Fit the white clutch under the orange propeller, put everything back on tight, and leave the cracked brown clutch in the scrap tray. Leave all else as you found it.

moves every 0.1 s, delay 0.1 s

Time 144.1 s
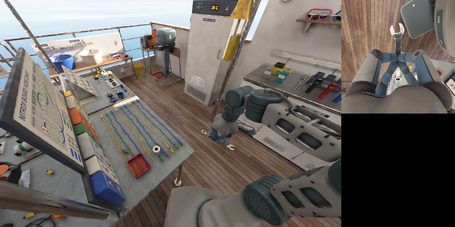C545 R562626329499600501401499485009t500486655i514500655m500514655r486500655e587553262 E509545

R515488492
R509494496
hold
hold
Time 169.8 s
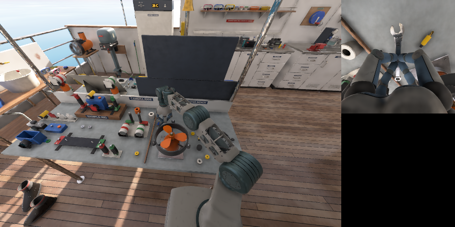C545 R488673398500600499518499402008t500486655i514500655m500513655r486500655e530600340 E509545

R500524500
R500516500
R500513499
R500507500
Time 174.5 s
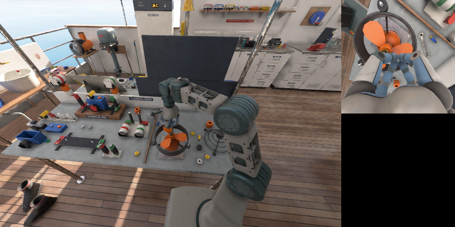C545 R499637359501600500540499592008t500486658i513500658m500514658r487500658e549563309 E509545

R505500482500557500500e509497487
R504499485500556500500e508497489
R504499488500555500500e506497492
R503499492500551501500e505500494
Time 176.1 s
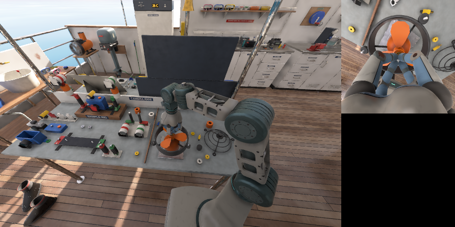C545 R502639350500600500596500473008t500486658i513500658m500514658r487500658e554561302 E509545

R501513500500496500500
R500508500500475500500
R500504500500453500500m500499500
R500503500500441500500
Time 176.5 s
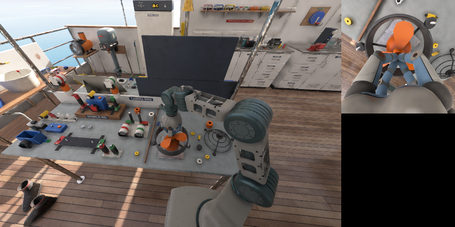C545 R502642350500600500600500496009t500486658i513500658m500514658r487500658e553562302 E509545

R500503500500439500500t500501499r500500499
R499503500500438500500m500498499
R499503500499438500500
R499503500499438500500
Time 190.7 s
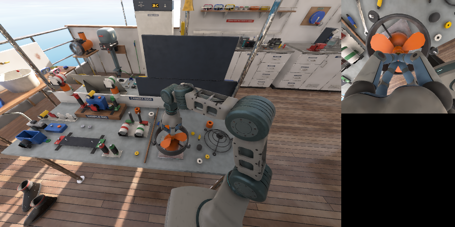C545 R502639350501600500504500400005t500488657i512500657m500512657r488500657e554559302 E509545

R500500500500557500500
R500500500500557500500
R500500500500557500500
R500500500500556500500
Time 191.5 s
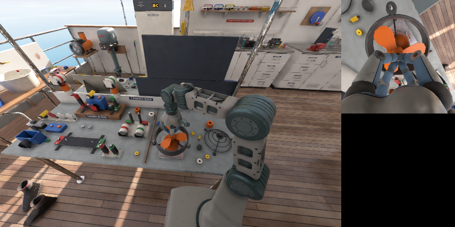C545 R502639350500600500400500505007t500487657i513500657m500513657r487500658e554558302 E509545

R500500500500557500500
R500500500500556500500
R501500500500556500500
R500500500500557500500
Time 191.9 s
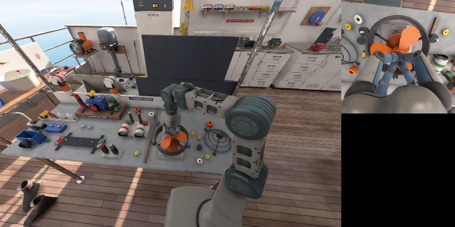C545 R502639350501600500436500577007t500487657i513500657m500513657r487500658e553558302 E509545

R500500500500557500500
R500500500501557500500
R500500500501557500500
R500501500500553501500
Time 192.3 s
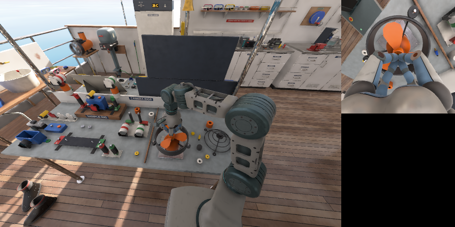C545 R502639350501600500514500599007t500487657i513500657m500513657r487500658e553557302 E509545

R500505500500533501500
R501509500500509500500
R500507500500479500500
R500504500500456500500
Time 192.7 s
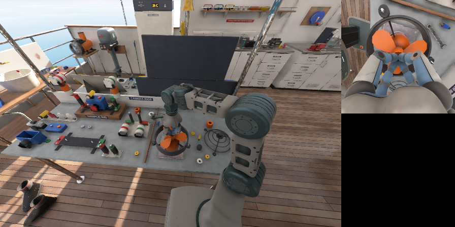C545 R502641350500600500559500581007t500487657i513500657m500513657r487500658e553557302 E509545

R499503500500444500500
R499503500500442500500r501500499
R499503500500442500500t500500501i499500501m500499501
R499502500500442499500
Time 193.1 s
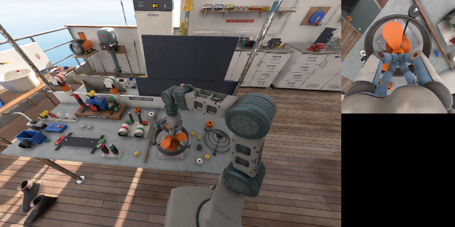C545 R502641350500600500492500600008t500487657i513500657m500514657r486500658e553557303 E509545

R499502499500442499500r502500499
R500502500499442500500t500501500m500498499
R500502500499442500500
R499502500500442500500t500502499m500497498r504500498
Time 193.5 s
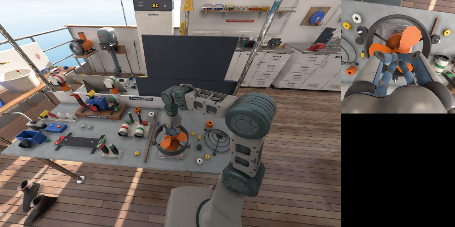C545 R502641350500600500421500561010t500486658i513500658m500515659r485500658e553557303 E509545

R499502500500442500500i499500499
R499502500500442500500
R499502500500442500500m500497499r504500499
R499502500500442500500i499500499r505500499
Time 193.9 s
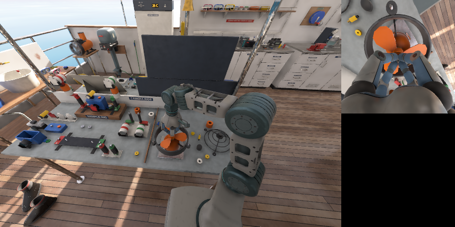C545 R502641350500600500401500483009t500486658i513500658m500514658r486500658e553557303 E509545

R499502500500442500500t500503498m500496498r505500498
R499502499500442500500
R499502499500442500500i498500499
R499502499500441500500m500496498
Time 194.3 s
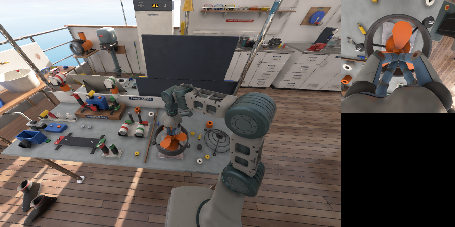C545 R502641350500600500446500416009t500486658i514500658m500514658r486500658e553557303 E509545

R499502499500441500500t500504499r505500498
R499502499500446500500m500495498
R499502499500465500500
Rt500504498i497500498
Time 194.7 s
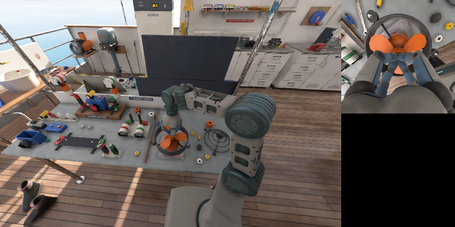C545 R502641350500600500524500403009t500486658i514500658m500514658r487500658e553557303 E509545

R499502499
Rt500504498
R499501499i496500498m500494497
R499496499t500504498
R499492499500503500500i495500498
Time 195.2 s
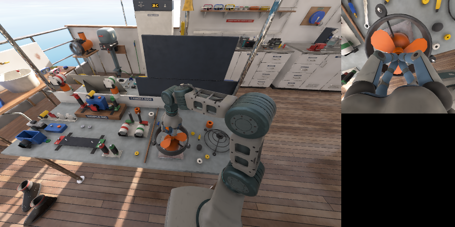C545 R502641350500600500535500406009t500486658i515500658m500514658r487500657e553557303 E509545

R500493499500524500500m500495498r502500499
R501497500500547500500t500500501i499500500m500499500r499500500
R500500501500558500500t500499501i500500501m500501501
R500500500500560500500r499500500
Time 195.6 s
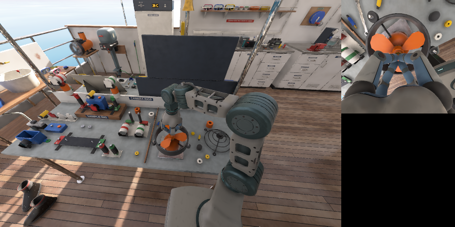C545 R502639350500600500502500400005t500488657i513500657m500512657r488500657e553556302 E509545

R500500500500561500500
R500500500500561500500
R500500500500561500500
R500500500500561500500
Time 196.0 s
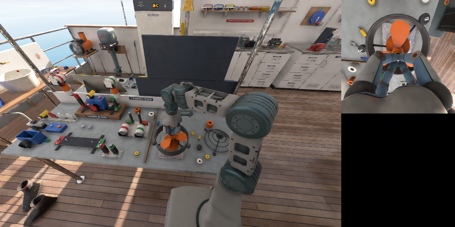C545 R502639350500600500424500435007t500487658i513500658m500513658r487500657e553556302 E509545

R500500500500561500500
R500500500500561500500
R500500500500561500500
R500500500500561500500
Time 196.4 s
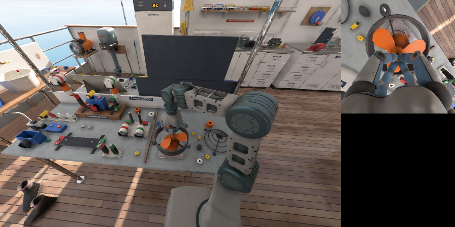C545 R502639350500600500402500519007t500487658i513500658m500513658r487500657e553555302 E509545

R500500500500561500500e502503501
R500500500500561501500
R501500500500561501500
R500500500500561500500
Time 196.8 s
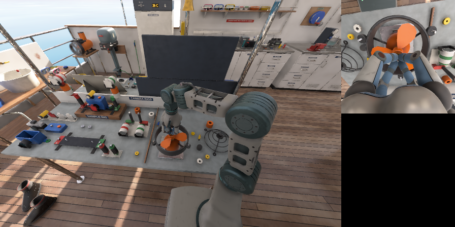C545 R502639350501600500453500589007t500487658i513500658m500513658r487500657e553556302 E509545

R499500500500561500500
R501501500500557500500
R501505500500536500500
R500509500500509500500
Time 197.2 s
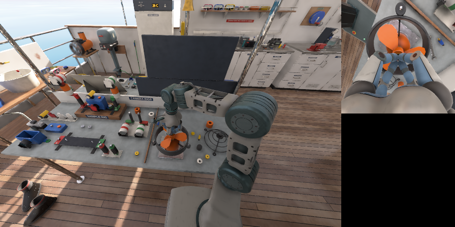C545 R502639350501600500538500593007t500487658i513500658m500513658r487500657e552555302 E509545

R500507500500477501500
R500504499500453500500
R500503500500441500500i500500499
R499503500500438500500
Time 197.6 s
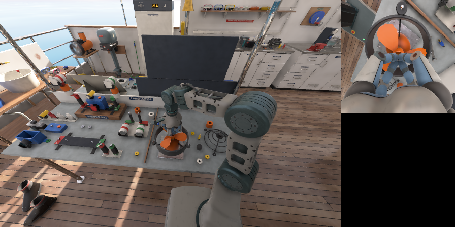C545 R502641350500600500517500599007t500487658i513500658m500513658r487500657e552556302 E509545

R500503500500437500500r501500500
R499503500500437499500t500500499
R499503500499438499500i499500500m500500499
R499503499499438500500r502500500
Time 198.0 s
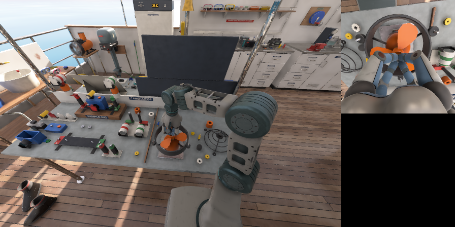C545 R502641350500600501434500575008t500487658i514500657m500513658r486500658e552556302 E509545

R499502499500438500500
R499502499500437500500m500499499r503500499
R499502500500437499500t500504498i495500497m500494497r508500496
R500502500500438499500i494500497m500494498r509500495
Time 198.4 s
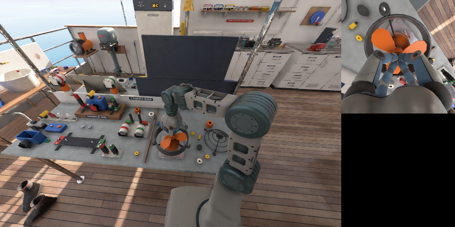C545 R502641350500600500400500496009t500486657i513500657m500513657r485500659e552556302 E509545

R500502500500438500500m500495498r508500496
R500502500500438500500m500496499
R500502500500438500500
R499502500500438500500
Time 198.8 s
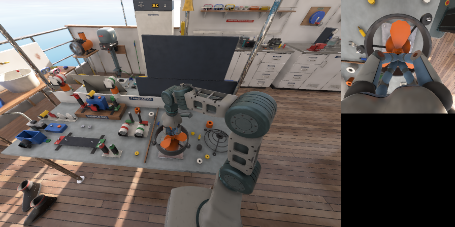C545 R502641350500600500441500420006t500487657i513500657m500512657r486500658e552556302 E509545

R499502500500438500500
R499502500500442500500
R499502500500462500500
R499502500500484500500
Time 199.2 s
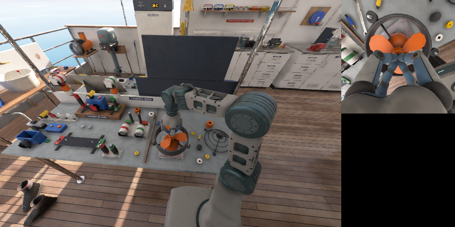C545 R502641350500600500523500403006t500487657i513500657m500512657r486500658e553556302 E509545

hold
hold
R499496500t500502499i496500498m500497498r505500497
R499490500500503500500t500501499i499500499m500499499r502500499
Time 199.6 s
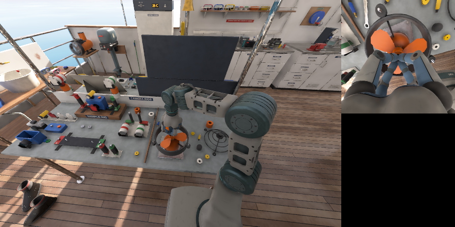C545 R502641350500600500536500407006t500487657i513500657m500512657r486500658e553556302 E509545

R500491500500518500500t500497500i503500500m500504500r496500500
R501496500500534500500t500484501i516500501m500516501r484500501
R500500500500542500500t500483501i518500501m500518501r482500501e501503501
R500501500500544500500t500487501
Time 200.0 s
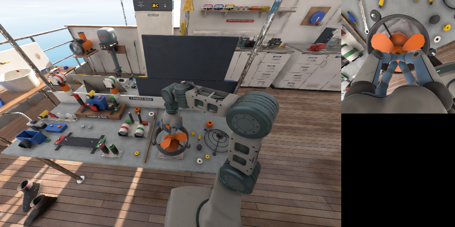C545 R502638350500600500511500401015t500482657i517500657m500517657r483500657e553556302 E509545

R501501499500545500500
R500501500500542500500m500503500
R499505500500527500500
R500508500
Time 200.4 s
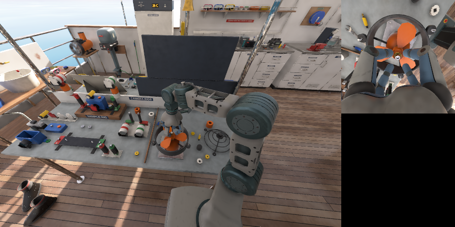C545 R502639350500600500450500414042t500469658i531500658m500530658r469500658e553556302 E509545

R500510500
R500512500
R500512500
R501510500
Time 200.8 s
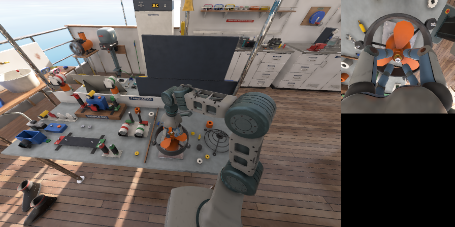C545 R502643350500600500442500418042t500469658i531500658m500531658r469500658e553557303 E509545

R500507500
R500505500
hold
hold
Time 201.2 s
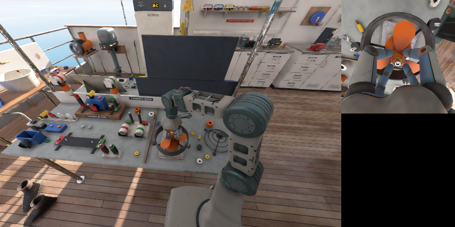C545 R502646350500600500442500418042t500469658i531500658m500531658r469500658e552557303 E509545

hold
Rt500512500i488500500m500488500r512500500
Rt500503499i495500498m500495498r506500498
Rt500504500i496500500m500496500r505500500
Rt500505498i495500498m500495498r505500498
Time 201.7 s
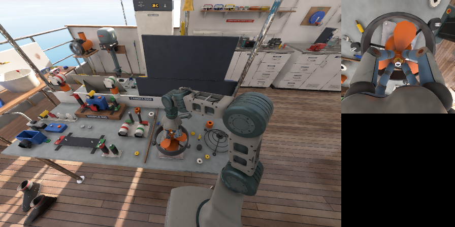C545 R502646350500600500442500418033t500474658i526500658m500526658r474500658e552557303 E509545

Rt500510497i488500496m500488496r512500496
Rt500513495i481500492m500481492r518500492
Rt500513494i481500491m500481491r519500491
Rt500513494
